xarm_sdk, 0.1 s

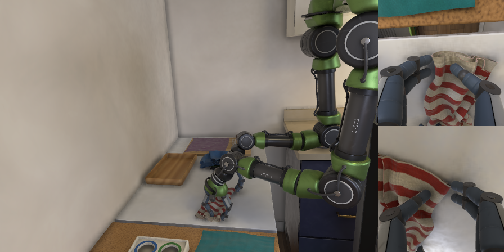R 440 -163 23, 0 0 -100, -96 -30 0, 32, tips 0 -25 145, 12 24 147, -12 24 147. L 483 35 21, -1 0 -100, 99 -16 -1, 29, tips 0 24 146, 12 -23 147, -12 -23 146. Base. Camera 355 928 644, 22 -94 -27, -97 -21 -9
right.set_servo_cartesian([439.5, -163.1, 22.9, 179.9, 0.2, -72.8])
right.set_gripper_position(218)
right.move_thumb(0.0, -25.5, 145.2)
right.move_index(11.5, 24.2, 146.9)
right.move_middle(-11.5, 23.9, 146.7)
left.set_servo_cartesian([482.9, 34.7, 21.5, -179.6, 0.0, 81.0])
left.set_gripper_position(198)
left.move_thumb(0.0, 23.6, 145.5)
left.move_index(11.5, -22.8, 146.7)
left.move_middle(-11.5, -22.8, 146.4)
base.move(0.0, 0.0, 0.0)

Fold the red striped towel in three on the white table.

right.set_servo_cartesian([439.1, -162.6, 16.4, 179.9, 0.2, -72.7])
right.set_gripper_position(222)
right.move_thumb(0.0, -25.7, 145.2)
right.move_index(11.5, 24.6, 147.0)
right.move_middle(-11.5, 24.2, 146.8)
left.set_servo_cartesian([483.8, 34.5, 16.3, -179.7, 0.1, 80.9])
left.set_gripper_position(201)
left.move_thumb(0.0, 23.9, 145.6)
left.move_index(11.5, -22.9, 146.5)
left.move_middle(-11.5, -23.1, 146.5)
base.move(-0.1, 0.0, 0.0)
